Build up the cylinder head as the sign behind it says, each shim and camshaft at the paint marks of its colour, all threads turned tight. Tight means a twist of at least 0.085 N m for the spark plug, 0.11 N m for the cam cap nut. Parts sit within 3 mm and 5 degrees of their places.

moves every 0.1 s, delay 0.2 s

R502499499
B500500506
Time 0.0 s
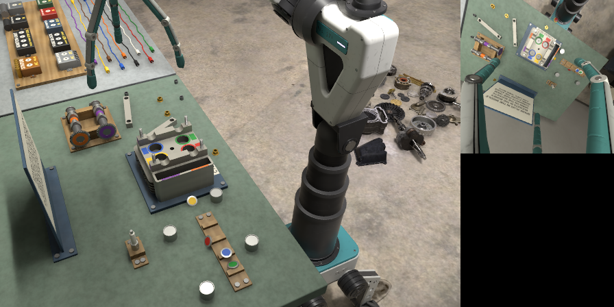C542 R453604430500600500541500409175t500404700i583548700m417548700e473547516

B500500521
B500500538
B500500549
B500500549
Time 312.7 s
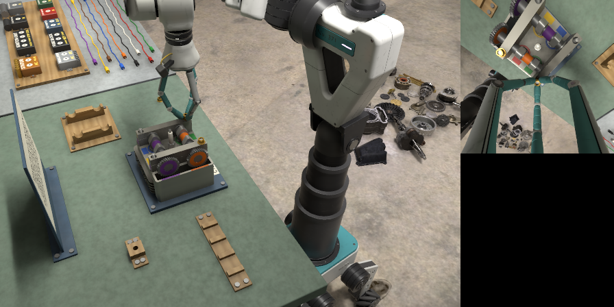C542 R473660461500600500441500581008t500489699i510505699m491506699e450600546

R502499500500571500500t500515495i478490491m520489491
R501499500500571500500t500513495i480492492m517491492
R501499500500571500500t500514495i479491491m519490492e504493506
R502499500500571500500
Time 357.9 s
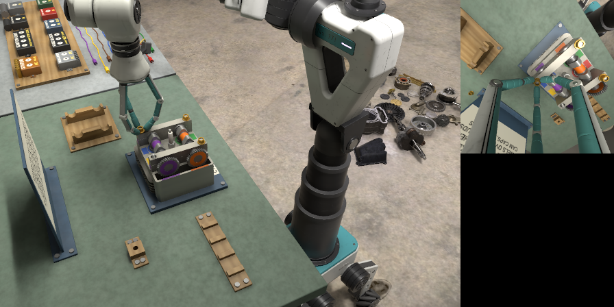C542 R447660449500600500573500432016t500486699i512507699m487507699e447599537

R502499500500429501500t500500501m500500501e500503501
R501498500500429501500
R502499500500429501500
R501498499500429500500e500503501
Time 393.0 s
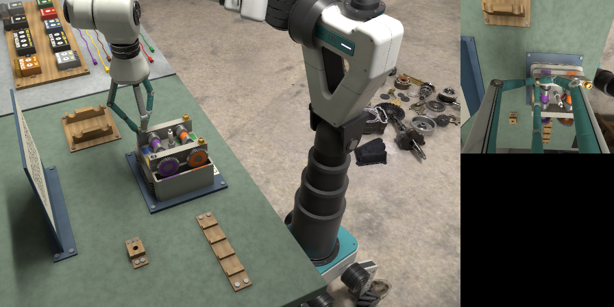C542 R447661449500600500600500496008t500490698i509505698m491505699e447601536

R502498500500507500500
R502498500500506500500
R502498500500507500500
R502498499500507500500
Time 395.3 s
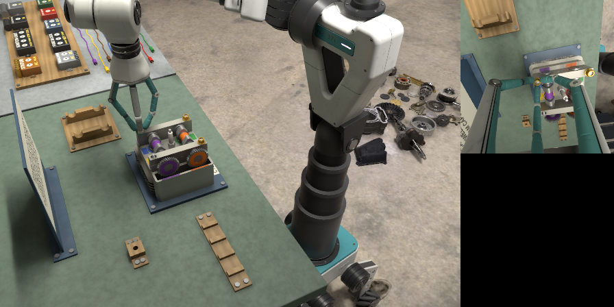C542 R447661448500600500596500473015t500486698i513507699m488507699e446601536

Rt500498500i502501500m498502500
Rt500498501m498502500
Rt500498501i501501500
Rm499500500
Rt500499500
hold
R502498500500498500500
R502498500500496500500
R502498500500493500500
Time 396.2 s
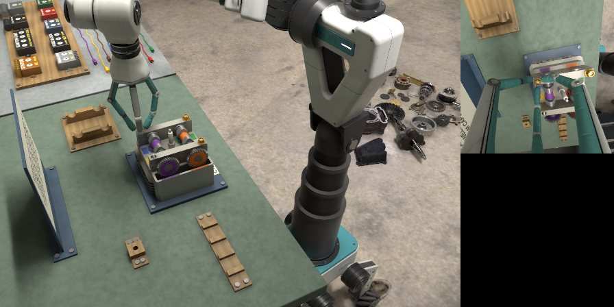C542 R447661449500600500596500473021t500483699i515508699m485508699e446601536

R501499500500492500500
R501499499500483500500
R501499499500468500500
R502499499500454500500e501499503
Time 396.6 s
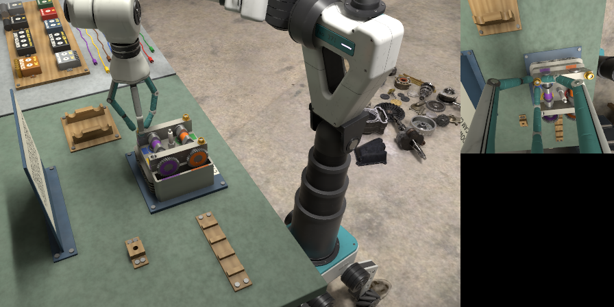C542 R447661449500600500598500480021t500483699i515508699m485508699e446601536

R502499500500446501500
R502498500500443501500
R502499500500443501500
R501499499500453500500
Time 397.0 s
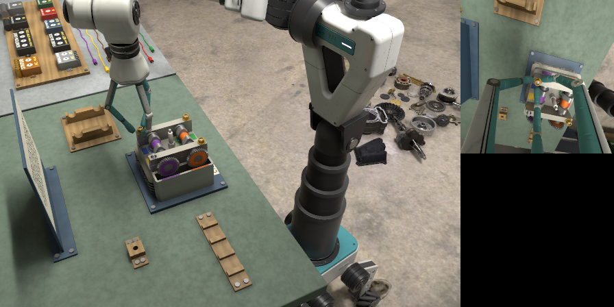C542 R447661449500600500597500525021t500483699i515508699m485508699e447601536

R501499500500471500500
hold
R502498500500496500500
hold
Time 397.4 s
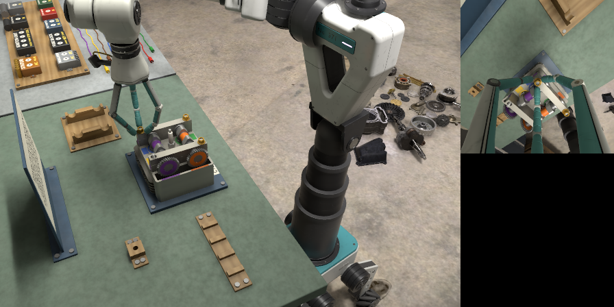C542 R447661449500600500569500572021t500483699i515508699m485508699e446602536

hold
Rt500502500i499499500m502499500
Rt500504500i497498500m504498500
hold
Rt500504500i497498500m504498500
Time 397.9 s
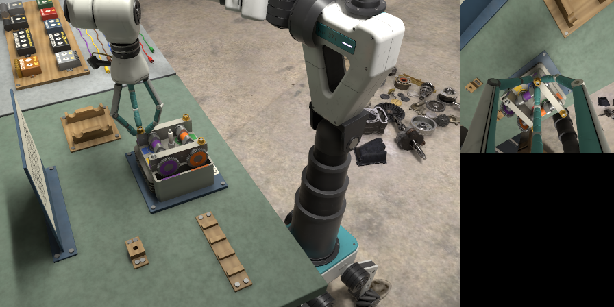C542 R447661449500600500567500575021t500483699i515508699m485508699e446602536

Rt500501500i499500500m501499500
Rt500511496i485492494m515492494
Rt500525489i468482484m532482483
Rt500535482i456475472m544474471
R501499500500502500500t500533483i458475473m543475472
R502499500500513500500i458475473
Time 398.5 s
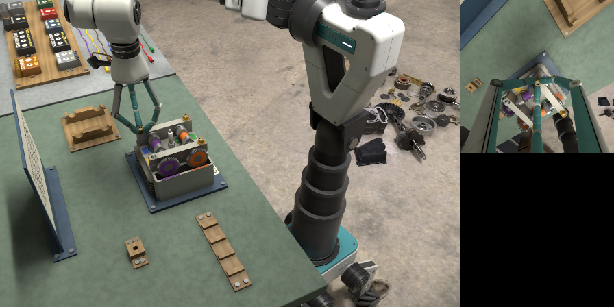C542 R447661449500600500567500575008t500490698i510506698m491505699e446602536

R502498500500525500500t500535482i455473470m546473469
R502498500500531501500t500537481i452472468m548472467
R502498500500530501500t500538480i450473466m548471466
R501498500500527500500m546469466
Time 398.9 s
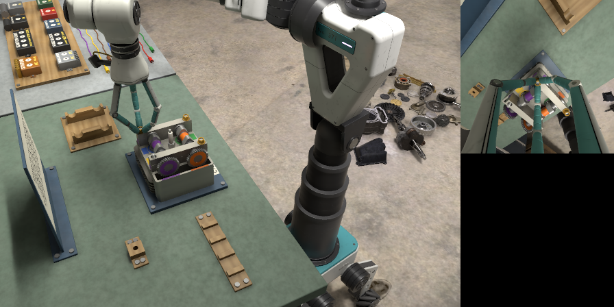C542 R447661449500600500575500566007t500491697i510505698m492506698e446602536

R501498501500525500500t500537481i449477467m544468468
R501498501500524500500t500536482i448479468m541467469
R501498502500521500500t500535482i447484469m537465471
R501498505501518500500t500530485i462493479m525468478
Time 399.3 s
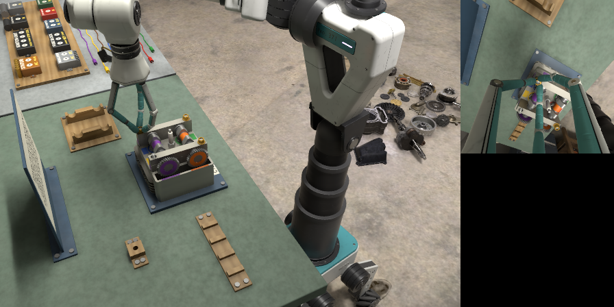C542 R447661448500600500593500537008t500491697i513499698m498509697e446602536

R502498506500514500500t500527488i465496485m508481492
R503498504500511500500t500496503i505514506m474506511
R505498503501508500500t500495504m473506511
R505498503501507500500i505514506m475505509
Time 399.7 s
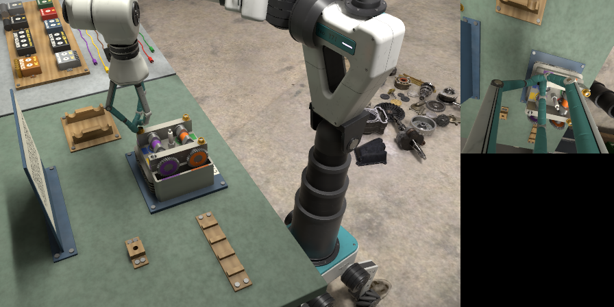C542 R446661448500600499599500515013t500494696i506487693m519502688e446602536

R504500500500505500500t500498501m478506508
R503502497i498505501m478504508
R502502496500501500500i497504500m476504509
Rm473505510
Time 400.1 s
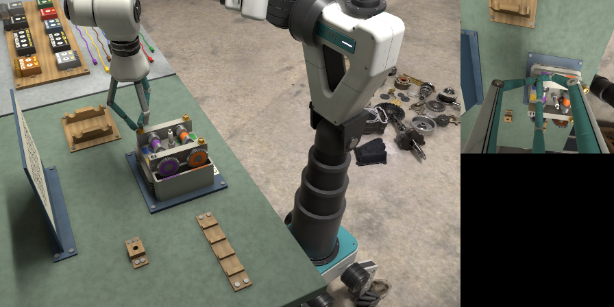C542 R446660450500600500600500506007t500489700i513500700m505503694e446602536

Rt500501500i496504499m470506510
R501499498500500500500m468507510
Rm465508510
Rm467509510
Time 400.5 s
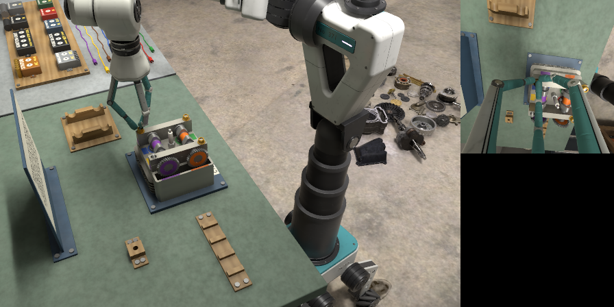C542 R446660450499600500600500504006t500488700i512504700m504502694e446602536

Rm471509508
Rm471510508
Rt500497500i503501500m468512507
Rt500491499i508504500m462517505
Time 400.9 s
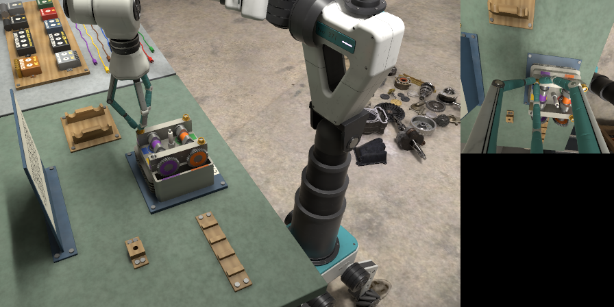C542 R446659450500600500600500504006t500489700i509506699m493502698e447601536

Rt500490500i509505501m458519505
Ri507504500m457521504
Rm456521505
Rm456522505
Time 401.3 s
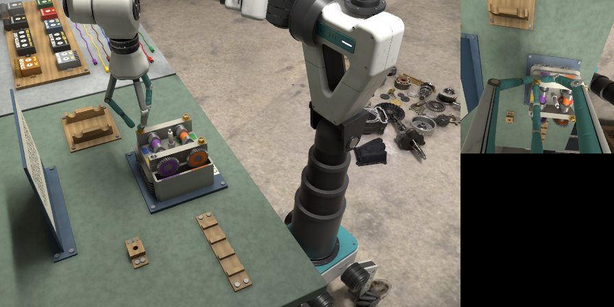C542 R446659451500600501600500504018t500481699i516509699m490504697e447601536

Rm459522505
Rm517494499
Rm532487498
Rm531486497
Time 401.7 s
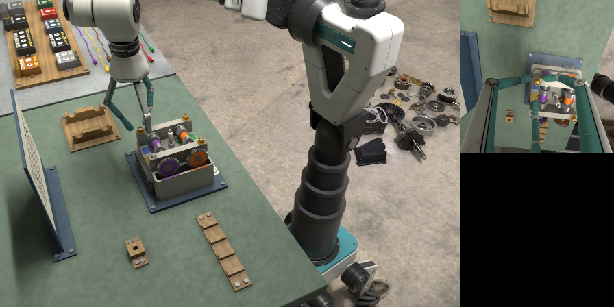C542 R446660449500600500600500504055t500479700i519511699m447525702e446602535

Rm516493497
Rm506497499
hold
R502499500
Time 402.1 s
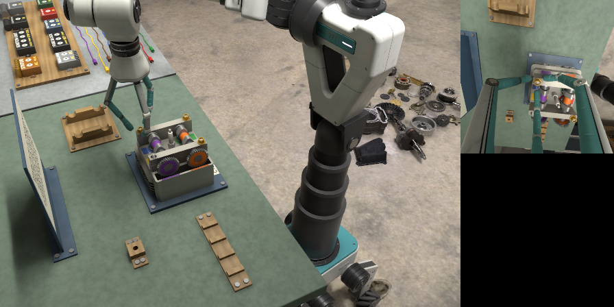C542 R446660449500600500600500505032t500479700i519511699m478512700e446602536

hold
hold
R502499500
hold
R502499500
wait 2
R502496500
R502492500
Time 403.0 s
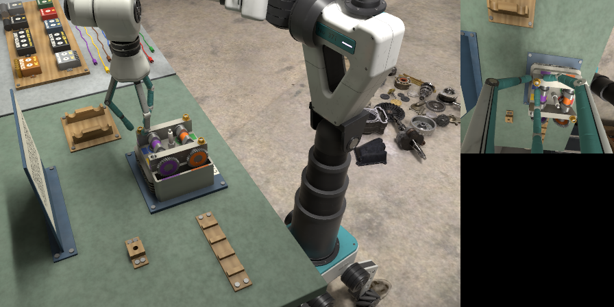C542 R447660449500600500600500505030t500479700i519511699m481511700e447602536

R501489500
R501489500
R501492500
hold
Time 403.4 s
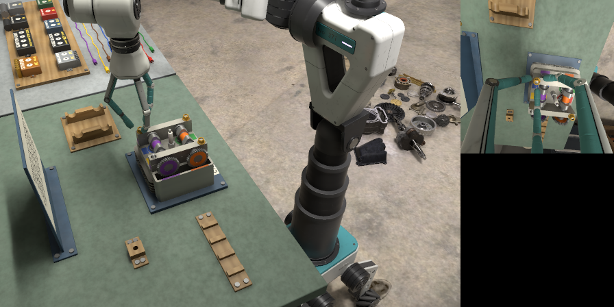C542 R447658449500600500600500505030t500479700i519511699m481511700e447601536

hold
hold
R502507497500503500500t500503500i498499500m503498500
R502514496500506500500t500504499i497498499m504498499
R502514496500508500500t500512496i486492495m515492495
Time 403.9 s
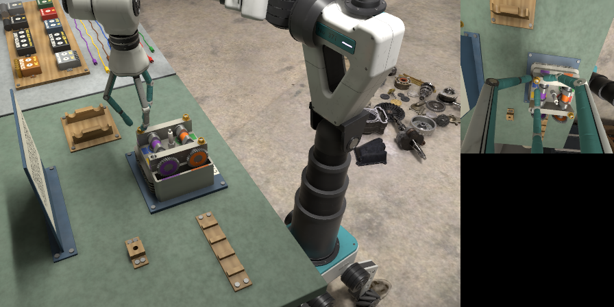C542 R446656450500600500600500505030t500479700i519511699m481511700e447601536

R502507498500510500500t500501500i498499500m501499500
R502501499500518500500t500507498i492495498m509495497
R502499500500525500500t500495502i504502502m495503502
R502499500500521500500t500497501
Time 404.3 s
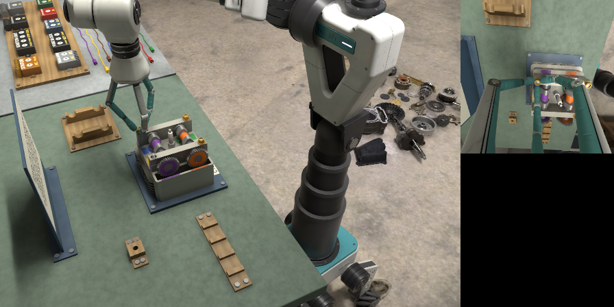C542 R447660449500600500600500496013t500487698i512507697m489506697e446602536

Rt500495502i504503502m494503502
Rt500499501m498501501
R501499499
R501499499i499500500
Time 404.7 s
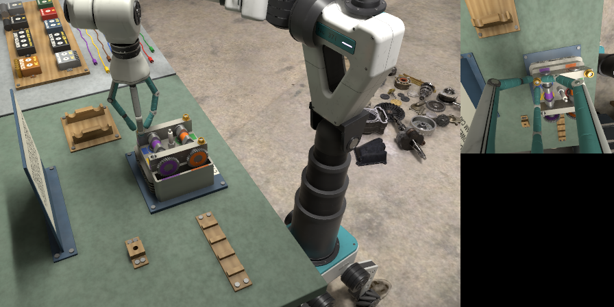C542 R447661449500600500596500474022t500483699i515509699m485509699e446602536

hold
hold
Rt500504500i498498500m503498500
Rt500506500i496497500m505497500
Rt500506500i496497500m505497500
